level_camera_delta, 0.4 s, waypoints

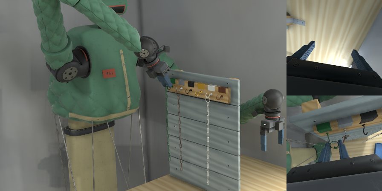R 81 435 2026, 45 82 36, 63 0 -78, 24. L 533 727 1998, 0 100 0, 78 0 63, 110. Camera 1708, -1 23 97, 100 5 0

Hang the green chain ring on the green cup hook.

R500507521500500500495 L501500501
